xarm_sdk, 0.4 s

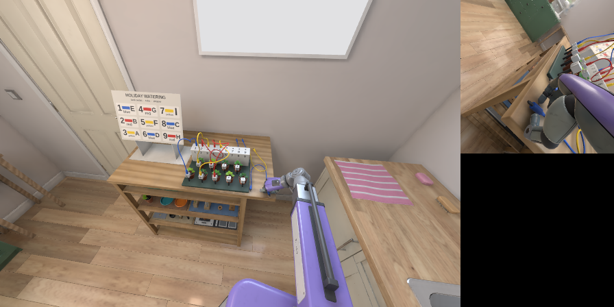R 592 151 905, 22 9 -97, -28 96 3, 8, tips 18 29 104, 18 67 105, 6 36 83, -9 31 77, -18 32 68. Base. Head 18 43. Camera 35 197 1686, 70 23 -68, 31 -95 0
arm.set_servo_cartesian([591.6, 150.7, 904.5, 178.3, 13.9, -164.3])
arm.set_gripper_position(69)
arm.move_thumb(17.5, 29.0, 103.7)
arm.move_index(17.5, 67.3, 105.4)
arm.move_middle(6.4, 35.8, 82.7)
arm.move_ring(-8.8, 30.6, 77.1)
arm.move_little(-18.0, 31.5, 67.9)
base.move(0.0, 0.0, 0.0)
head.move(18.3, 42.6)

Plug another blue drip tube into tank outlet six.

arm.set_servo_cartesian([591.5, 150.3, 945.8, 178.3, 14.0, -164.3])
arm.set_gripper_position(65)
arm.move_thumb(17.5, 29.6, 103.7)
arm.move_index(17.8, 67.0, 105.1)
arm.move_middle(6.3, 36.4, 85.4)
arm.move_ring(-8.9, 30.5, 77.2)
arm.move_little(-18.0, 32.5, 69.8)
base.move(0.1, 0.0, 0.0)
